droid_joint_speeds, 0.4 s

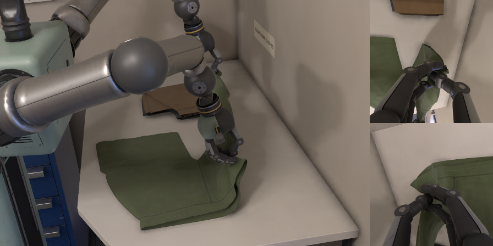R joints 114 22 -111 109 -68 2 -13, 544 -62 144, 26 5 -96, -95 -15 -26, 0, tips 0 -7 144, 23 -11 139, 0 10 146, -23 -6 143. L joints 136 53 -124 119 -77 11 -20, 515 302 226, 25 4 -97, 96 15 25, 0, tips 0 6 141, 23 12 139, 0 -10 148, -23 4 143. Torso joints 658. Base. Camera 490 -1110 815, -4 88 -47, 100 1 -8

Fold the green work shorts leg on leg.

[0.08, 0.07, -0.01, 0.30, 0.02, -0.15, 0.21, 1.00, 0.000, 0.000, 0.000, 0.000, 0.000, 0.000, 0.000, 0.000, 0.000, 0.000, 0.000, 0.000, 0.24, 0.13, -0.05, 0.40, -0.01, -0.05, 0.23, 1.00, 0.000, 0.000, 0.000, 0.000, 0.000, 0.000, 0.000, 0.000, 0.000, 0.000, 0.000, 0.000, 0.001, 0.000, 0.000, 0.000]
